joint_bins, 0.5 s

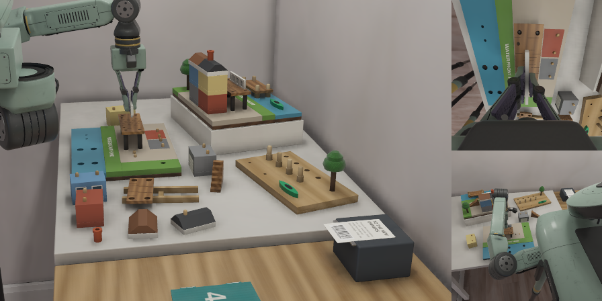R joints -115 105 69 120 66 99 79, 467 297 134, 0 0 -100, 100 2 0, 5. Torso joints 580. Base. Camera 337 -1395 645, 21 91 -36, 98 -22 2

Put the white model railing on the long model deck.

119 121 135 133 137 126 137 0 128 128 128 128
